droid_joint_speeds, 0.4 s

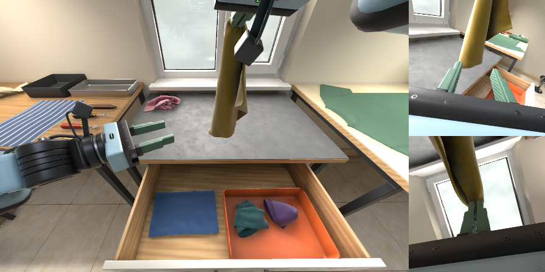R joints 154 26 -77 109 -124 91 -100, 579 -65 599, 92 7 -39, -4 100 7, 2. L joints 106 67 -74 135 41 -13 -138, 497 100 386, 52 -85 -11, -85 -52 1, 53. Torso joints 258. Base. Head 0 43. Camera 241 0 610, 73 0 -68, 0 -100 0

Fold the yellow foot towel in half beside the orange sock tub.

[0.00, 0.04, -0.05, 0.04, -0.11, -0.11, -0.14, 0.99, 0.03, -0.03, 0.01, 0.00, 0.01, -0.04, 0.02, 0.52, 0.000, 0.000, 0.000, 0.000, 0.00, 0.00]
